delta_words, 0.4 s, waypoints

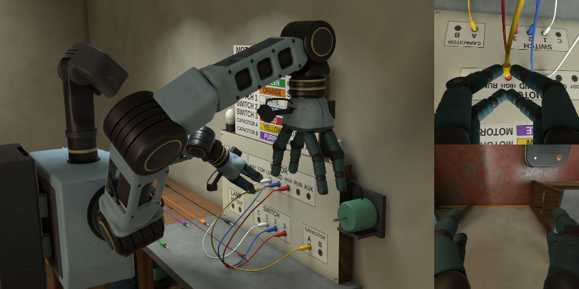R 142 248 914, 0 100 0, -46 0 89, 112, tips 19 -66 131, 19 66 131, -19 66 131, -19 -66 131. L 88 439 1547, 64 66 41, -54 0 84, 7, tips 19 11 130, 19 -12 131, -19 -6 128, -19 6 128. Base. Camera 691, -1 20 98, 100 3 0

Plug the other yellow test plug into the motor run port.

R left 1i500500500m500500500r500500500 L right 59 down 11 near 7 cw 2 close 7t500492497i500514494m500507497r500494497 B500499500
